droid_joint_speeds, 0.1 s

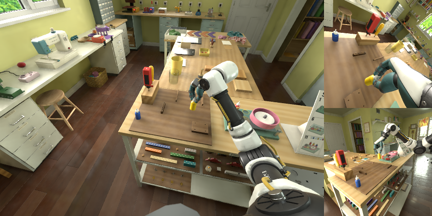R joints 25 41 110 40 -92 13, 507 -400 170, 0 0 -100, 100 0 0, 10, tips 15 36 124, 24 61 125, 6 60 125, -10 43 56, -22 42 51. Torso joints 390. Base. Head -23 42. Camera 76 -38 617, 67 -28 -69, -39 -92 0

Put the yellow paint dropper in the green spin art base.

[-0.28, 0.64, -0.19, 0.17, 0.37, 0.64, 1.00, 0.000, 0.000, 0.000, 0.000, 0.000, 0.000, 0.000, 0.000, 0.000, 0.000, 0.000, 0.000, 0.000, 0.000, 0.000, 0.000, 0.000, 0.000, 0.00, 0.00, 0.00]
